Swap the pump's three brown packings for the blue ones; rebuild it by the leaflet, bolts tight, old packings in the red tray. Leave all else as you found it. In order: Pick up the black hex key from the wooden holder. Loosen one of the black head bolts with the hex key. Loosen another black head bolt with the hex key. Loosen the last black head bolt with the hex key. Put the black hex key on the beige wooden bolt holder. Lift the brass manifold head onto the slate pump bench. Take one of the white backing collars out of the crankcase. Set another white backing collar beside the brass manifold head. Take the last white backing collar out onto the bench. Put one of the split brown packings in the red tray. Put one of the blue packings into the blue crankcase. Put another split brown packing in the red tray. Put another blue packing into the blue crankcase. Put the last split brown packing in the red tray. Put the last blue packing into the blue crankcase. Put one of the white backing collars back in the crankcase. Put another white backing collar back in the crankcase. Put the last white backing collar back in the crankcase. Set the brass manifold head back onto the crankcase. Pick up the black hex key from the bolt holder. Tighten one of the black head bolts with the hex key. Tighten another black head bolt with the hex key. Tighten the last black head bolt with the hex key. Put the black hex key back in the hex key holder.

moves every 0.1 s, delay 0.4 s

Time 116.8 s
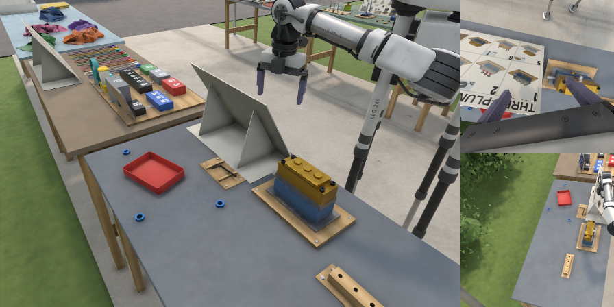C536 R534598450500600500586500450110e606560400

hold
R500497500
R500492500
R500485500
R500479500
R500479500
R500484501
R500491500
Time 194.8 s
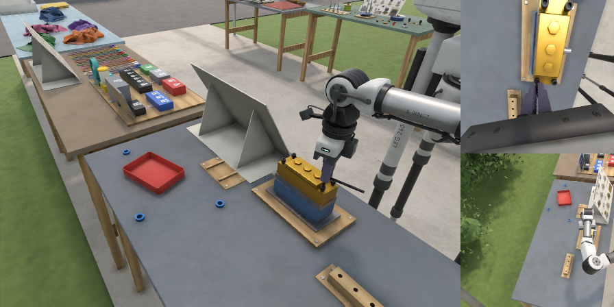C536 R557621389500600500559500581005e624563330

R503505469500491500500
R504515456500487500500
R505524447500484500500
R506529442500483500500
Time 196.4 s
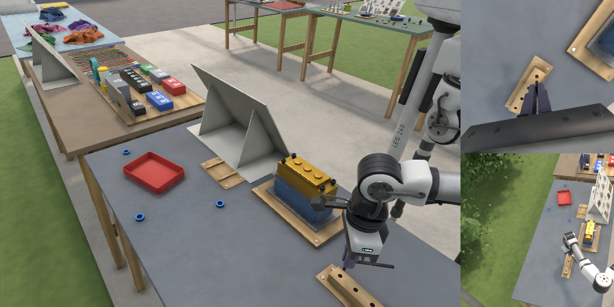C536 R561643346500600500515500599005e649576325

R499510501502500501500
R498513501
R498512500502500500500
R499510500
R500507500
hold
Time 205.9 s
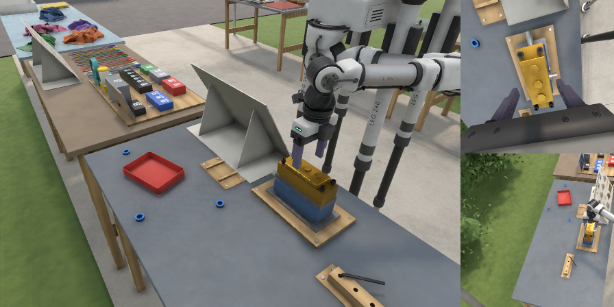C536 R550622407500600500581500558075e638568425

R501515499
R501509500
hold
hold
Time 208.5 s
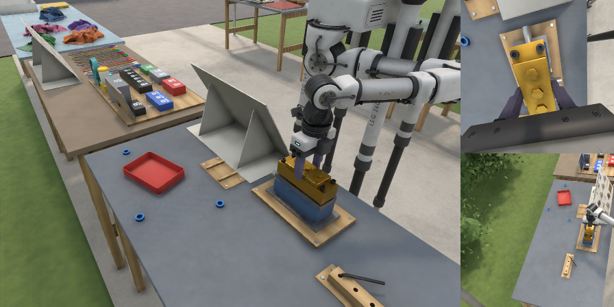C536 R550631407500600500581500558056e639573425

hold
hold
hold
R500488501
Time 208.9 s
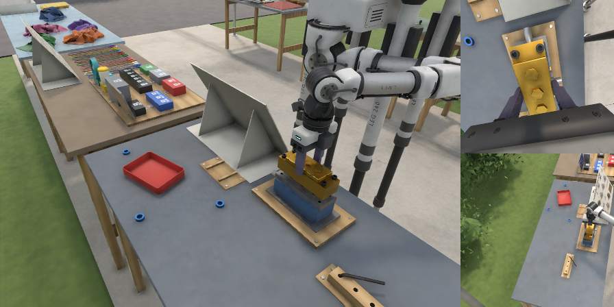C536 R550627406500600500581500558056e639570425

R500481501
R499475499
R497474497
R490478491
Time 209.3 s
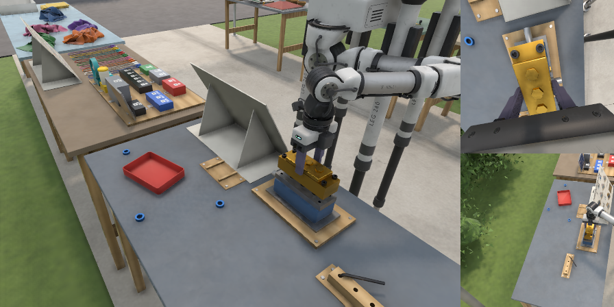C536 R550627406500600500581500558056e639571425

R482486484
R473496475
R468505470
R466513469
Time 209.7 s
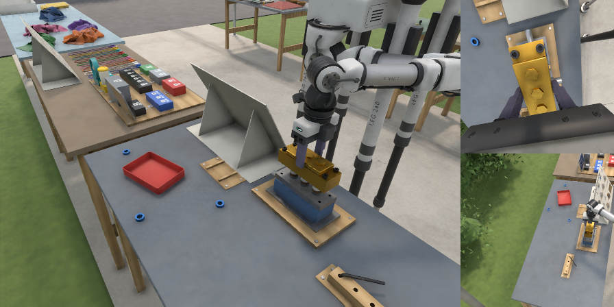C536 R550620406500600500581500558056e638567425

R466519470
R469524472499500500500
R472528474
R476533478
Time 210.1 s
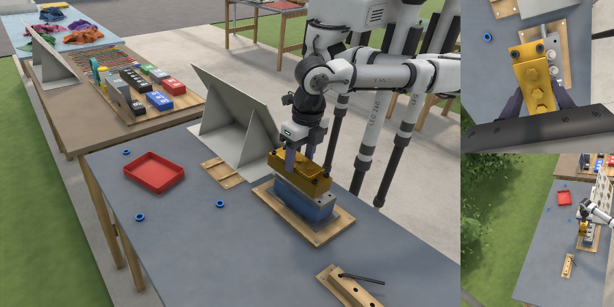C536 R540620397500600501581500558056e628566416

R480536482
R487534488
R493528493
R497519498
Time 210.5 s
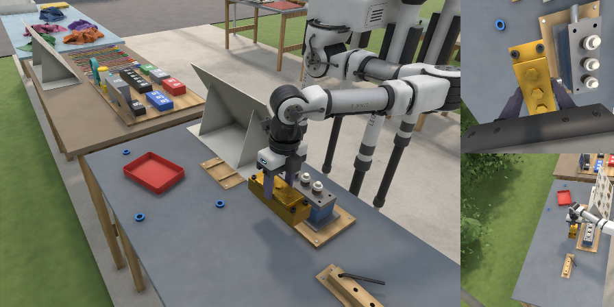C536 R527631385500600500581500558056e615571406

R499512500
R500507500e499512500
R501505501e499509500
R501501501e499505500
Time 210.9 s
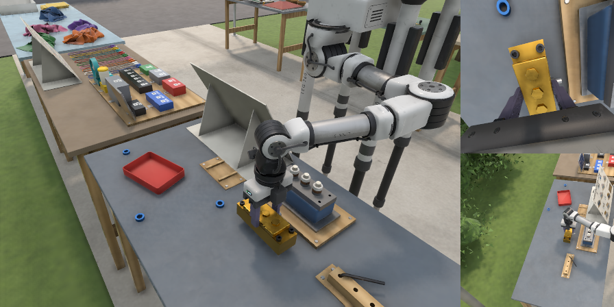C536 R521647379500600500581500558056e608579403

R501502501500500500519e500499500
Re500498500
hold
hold
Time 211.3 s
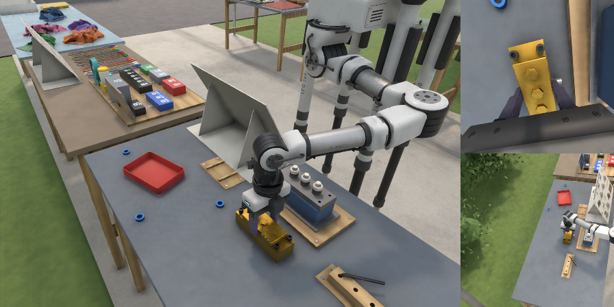C536 R521654379500600500581500558056e607584402

hold
hold
hold
hold
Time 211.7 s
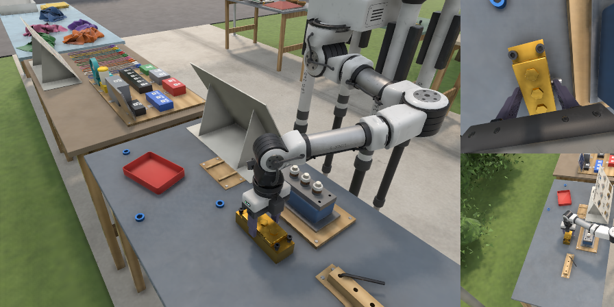C536 R521654379500600500581500558070e607583402

R500491500
R500481500500500500463
R502471501
R507465504
R520461510
R533459517
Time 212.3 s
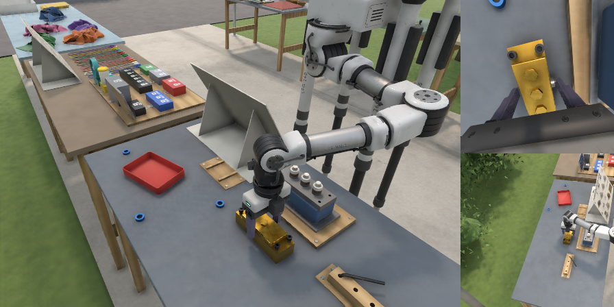C536 R521653379500600500581500558075e607583402

R545464523
R551470526
R553479527e550494537
R551486527
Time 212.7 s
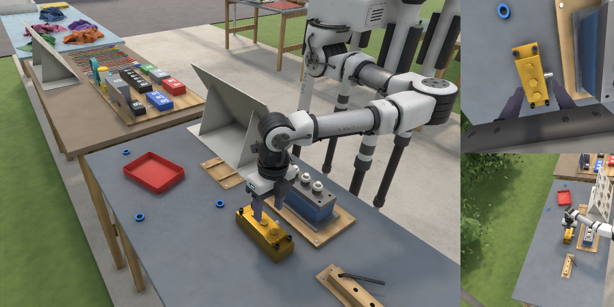C536 R524640381500600499581500558049e611576404

R542494522
R530501516
R516509509
R506513504
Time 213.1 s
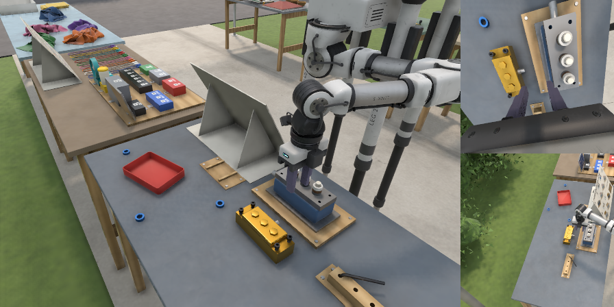C536 R543627391500600499581501558038e630569417

R501509500
hold
R500500500
hold
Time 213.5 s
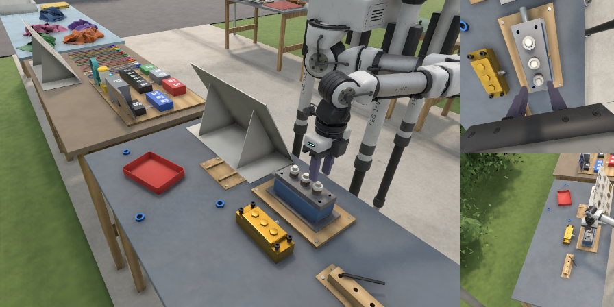C536 R556627398500600499581500558038e641570428

hold
R500507500
R500513500
R500516500
R500514500
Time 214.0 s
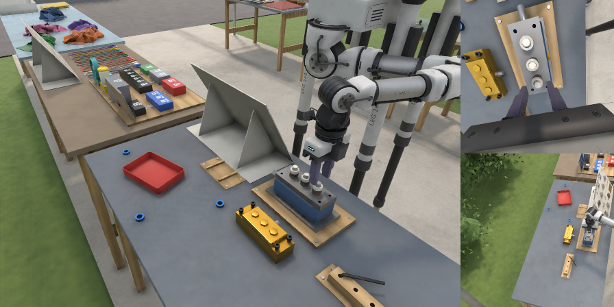C536 R557629398500600500581500558038e641572428

R500509500
hold
hold
R500500500500500500480
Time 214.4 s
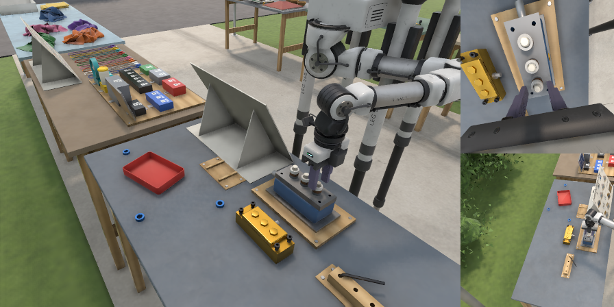C536 R557634398500600500581500558038e642573428

hold
hold
hold
hold
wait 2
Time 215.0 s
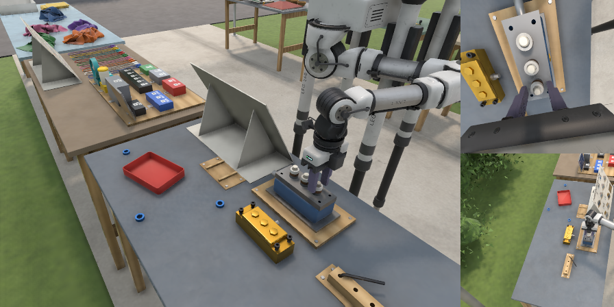C536 R557636398500600500581500558038e642575428

R500500500500500500493
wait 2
R500491500
R500482500
R501475499
R503476497
R507484491
R511496484
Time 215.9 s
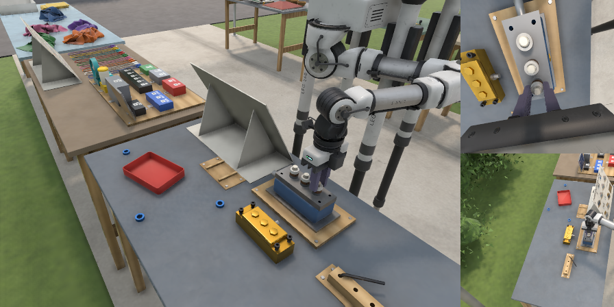C536 R557635398500600500581500558024e642574428

R516513476
R520527471
R522540468
R523546468
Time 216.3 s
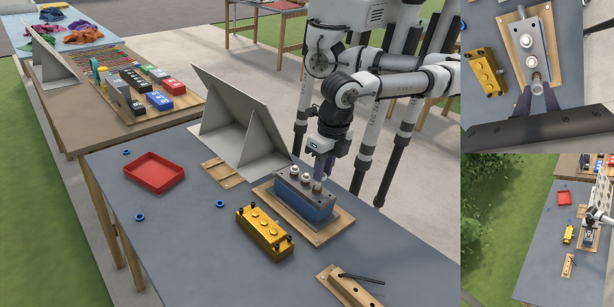C536 R558626397500600500581500558024e642570429

R521550470
R518549474
R513543481e499525500
R508534488e499520500
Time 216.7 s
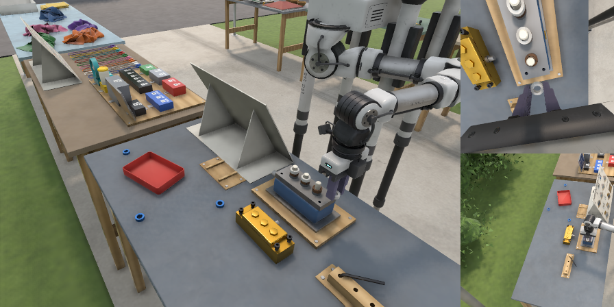C536 R565635386500600500581500558024e644575430

R504524495
R501515498500500500514
R500507500
hold
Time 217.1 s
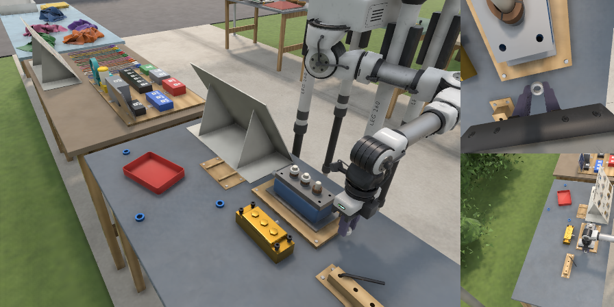C536 R573654375500600500581500558024e643585430

hold
hold
hold
hold
